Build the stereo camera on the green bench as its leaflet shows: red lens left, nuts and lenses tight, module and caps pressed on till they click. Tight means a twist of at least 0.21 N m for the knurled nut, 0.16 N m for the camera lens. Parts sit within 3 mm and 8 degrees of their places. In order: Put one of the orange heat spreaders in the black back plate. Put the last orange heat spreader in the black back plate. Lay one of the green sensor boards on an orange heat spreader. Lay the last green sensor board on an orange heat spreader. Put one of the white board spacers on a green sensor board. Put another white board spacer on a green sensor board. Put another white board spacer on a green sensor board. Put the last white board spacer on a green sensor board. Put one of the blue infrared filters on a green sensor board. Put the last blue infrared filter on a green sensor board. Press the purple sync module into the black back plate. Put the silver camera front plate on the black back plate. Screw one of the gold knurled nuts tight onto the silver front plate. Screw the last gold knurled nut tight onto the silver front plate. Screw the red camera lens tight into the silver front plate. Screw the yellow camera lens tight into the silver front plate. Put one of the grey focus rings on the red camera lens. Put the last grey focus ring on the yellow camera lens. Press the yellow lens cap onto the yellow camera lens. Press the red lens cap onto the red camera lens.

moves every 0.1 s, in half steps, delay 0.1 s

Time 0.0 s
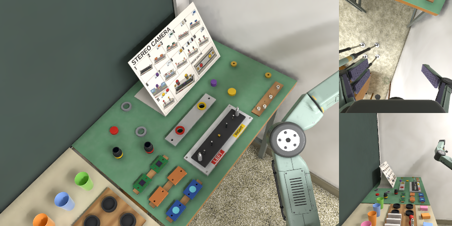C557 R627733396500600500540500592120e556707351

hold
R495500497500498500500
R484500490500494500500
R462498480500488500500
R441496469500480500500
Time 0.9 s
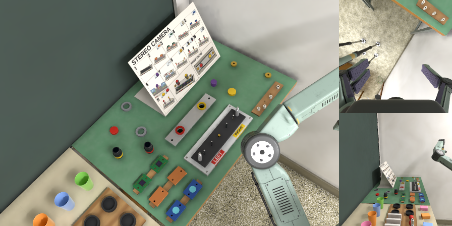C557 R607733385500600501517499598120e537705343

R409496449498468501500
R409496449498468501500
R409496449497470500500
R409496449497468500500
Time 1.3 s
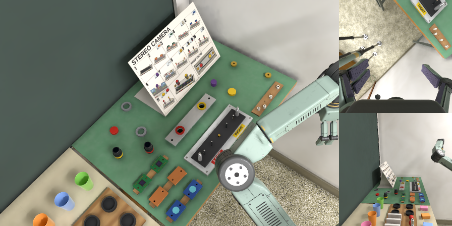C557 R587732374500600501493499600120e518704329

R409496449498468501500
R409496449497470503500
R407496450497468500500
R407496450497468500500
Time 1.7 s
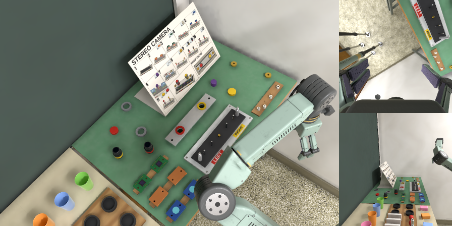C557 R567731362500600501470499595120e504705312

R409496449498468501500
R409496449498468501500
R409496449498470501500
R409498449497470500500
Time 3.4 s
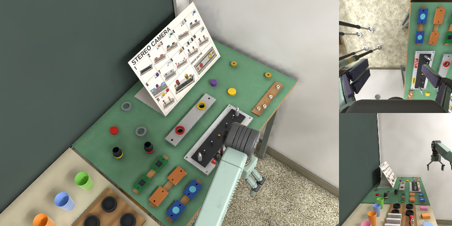C557 R523739338500600500424500565120e490715262

B507488500
B511481500
B514475500
B516470500
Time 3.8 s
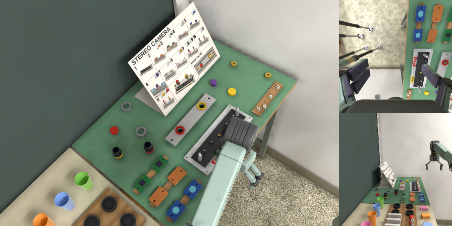C557 R522739343500600500424500565120e489715267

B518467499
B520463499
B521462500
B522460500
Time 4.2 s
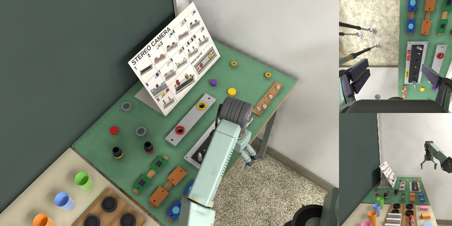C557 R521739360501600500424500565120e488715284

B522460500
B522461500
B521462500
B519464500
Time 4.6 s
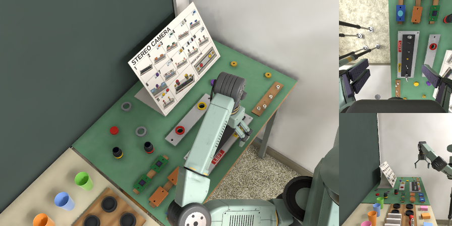C557 R519739380500600500424500565120e486715304

B518467499
B516471499
B513477500
B510482500
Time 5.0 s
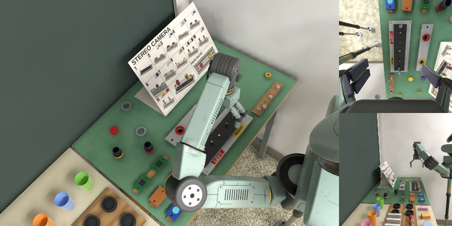C557 R518739397501600500424500565120e485715321

B506488500
B503494500
hold
hold
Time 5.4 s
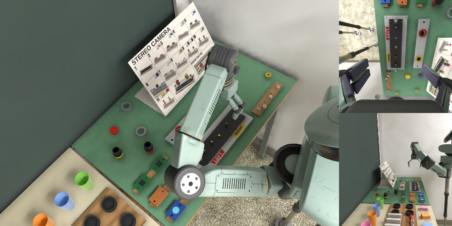C557 R517739404500600500424500565120e484715328

hold
hold
hold
R493504492
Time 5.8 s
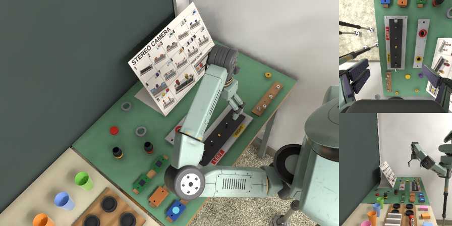C557 R517739403500600500424500565120e484715327

R483510483500500500460
R464520467500500500460e508508445
R450528454500500500460e516508420
R439534441500500500460e524510405
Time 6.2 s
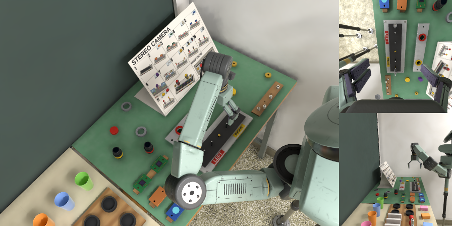C557 R512742398500600500424500565114e485716322

R435538437500500500460e533508403
R431540435500500500462e535512409
R431538432e538514415
R431538435e537516426
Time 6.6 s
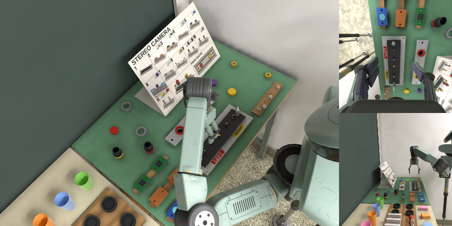C557 R497750384501600501424500565079e491719301

R430540434498498501500e542510432
R431540435e541508441
R430538434e535516449
R433538437e538506455
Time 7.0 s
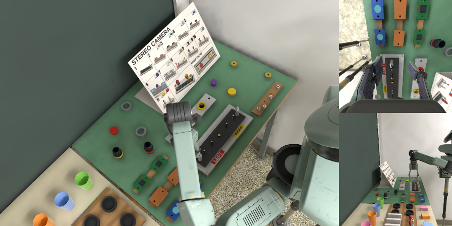C557 R482759370501600500424501565064e500722286

R431540435e534508460
R434540435e521526466
R433542437e513534473
R434548438e513530475
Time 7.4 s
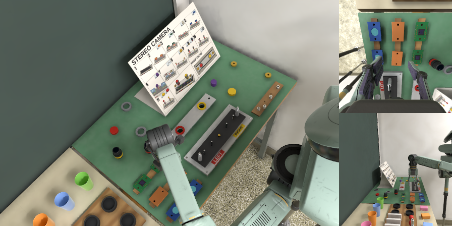C557 R465769353501600500424501565064e507728276

R442552444e518506482
R455554457e515500487
R471550472e505512493
R485538489
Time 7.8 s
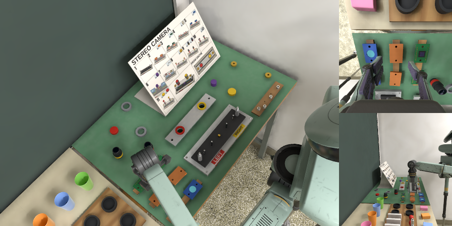C557 R456780344501600500424501565064e509730273

R496524498
R500510500
R500506500
hold
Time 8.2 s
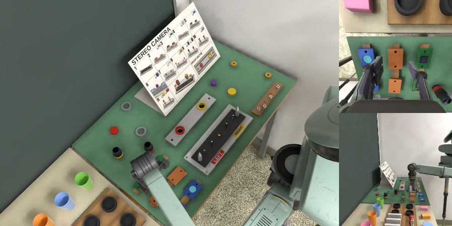C557 R455784343501600500424500565064e509732272

hold
hold
R500508500
R500518500
R498526501
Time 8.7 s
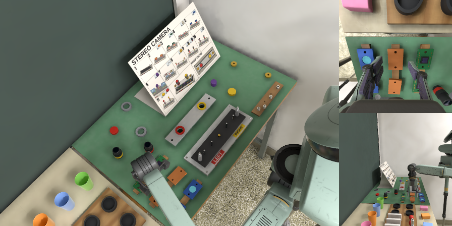C557 R455786343501600500424500565064e509733272

R497528500
R500522500
R500514500
hold
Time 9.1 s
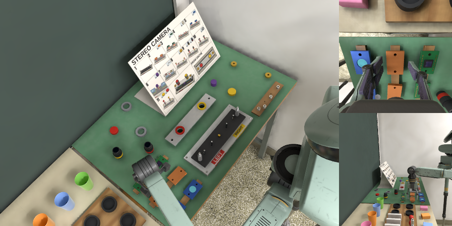C557 R455791343501600500424500565064e509735272

R500502500
R500500500500500500471
hold
hold
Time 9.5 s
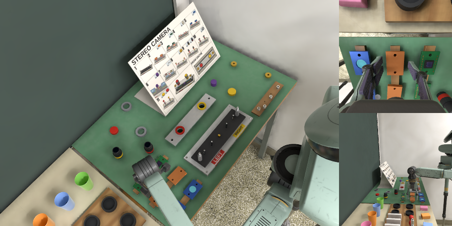C557 R454791343501600500424500565062e509736272

hold
hold
hold
hold
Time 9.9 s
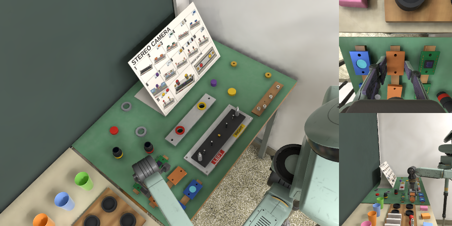C557 R454791343501600500424500565044e509736272

hold
hold
hold
R500488500
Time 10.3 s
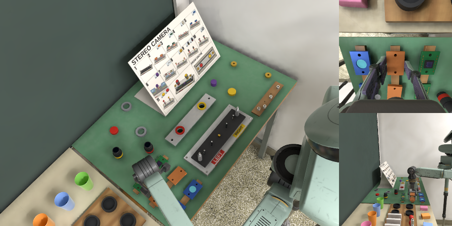C557 R454791343501600500424500565044e509736272

R501476502
R509460508
R520450517
R537448534
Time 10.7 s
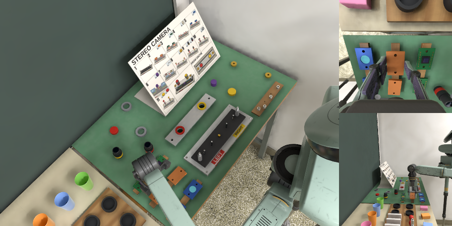C557 R456785344500600500424500564044e509733272

R556454550500500500500
R566464559
R570468564
R572474565
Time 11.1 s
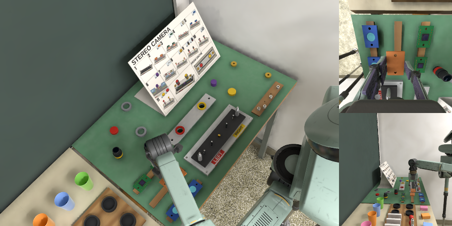C557 R468776356500600500424500564044e509727275

R573478567
R573478567
R574478568
R574482568e459494548
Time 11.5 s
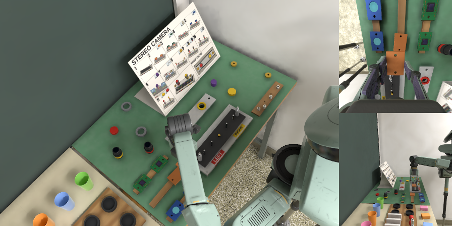C557 R484771370500600500424500564044e505720282

R574488568e455500555
R566500562
R554512551e466502550
R540526537e461528541
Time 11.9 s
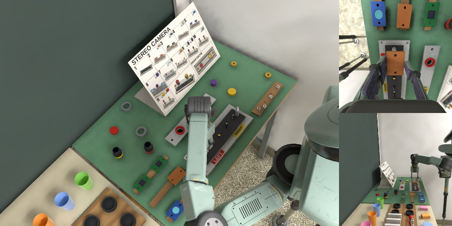C557 R499770384500600499424500564044e497717293

R525536523e471530525
R512530511
R503518503
R500510500
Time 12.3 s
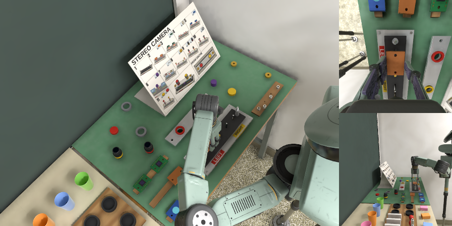C557 R504776389500600500424500564044e491721299

R500506500
hold
hold
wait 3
R499506496
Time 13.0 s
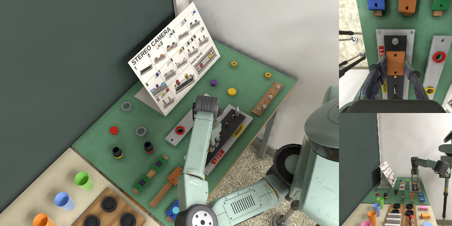C557 R504777389500600500424500565044e491722299

R499514496
R500514497
R500512500
R500516500
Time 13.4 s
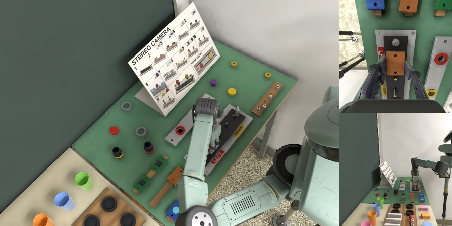C557 R504780388500600500424500564044e491723299

R499522498
R499528498
R499530498
R499524498
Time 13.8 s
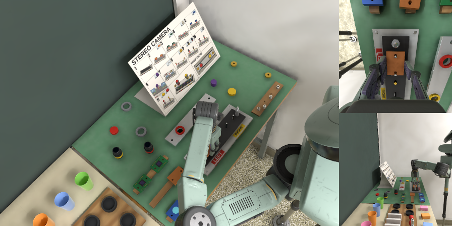C557 R504786388500600500424500565044e490725298

R499516498
hold
hold
R500502497498500501515
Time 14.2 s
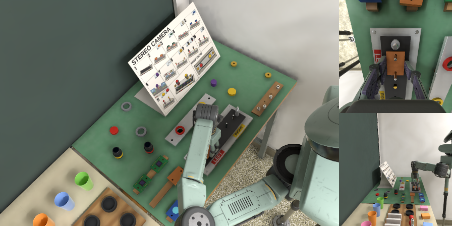C557 R504788388501600500424500565044e489727299

R500502497498500501510
R500502500500500500500
hold
hold
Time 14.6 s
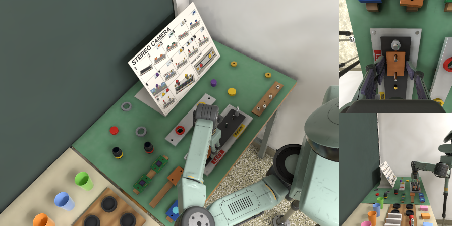C557 R504789388500600500424500565054e489727299

hold
R500486500
R500470500
R499450498
R497436497500502500510
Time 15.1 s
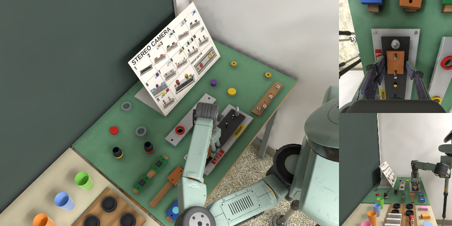C557 R504786388500600500424500565054e490725299

R487440490
R472450479500502500500
R452468462500502500500
R436484450500504500500
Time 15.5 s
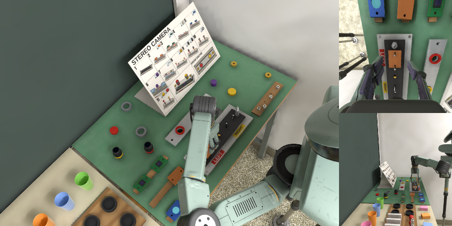C557 R501773386500600500424500566064e493722296

R424502439500504500500
R420514437498504501500
R421522439498504501500e530512458
R429530445498504501500e533496464
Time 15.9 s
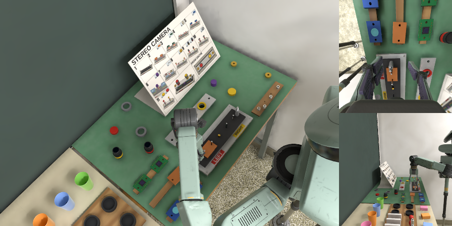C557 R485772373500600501426500568064e498729285

R443540454498504501500e522508473
R464546470
R484538487500502500500
R495526497
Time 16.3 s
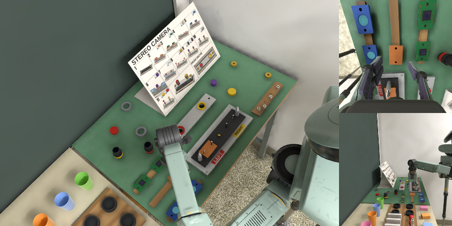C557 R473780363501600500428500570064e502731279

R498512501
R500506500
hold
hold
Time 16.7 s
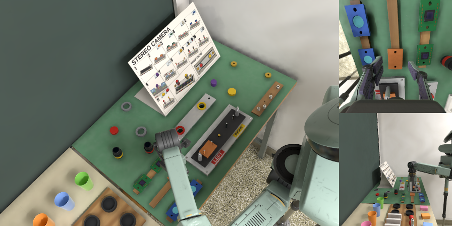C557 R472784363500600500429500570064e502733278

hold
R500510500
R500520500
R500526500
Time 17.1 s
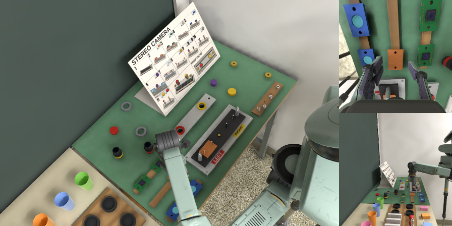C557 R472786363501600500429500570064e502734278

R500530500
R500524500
R500514500
hold
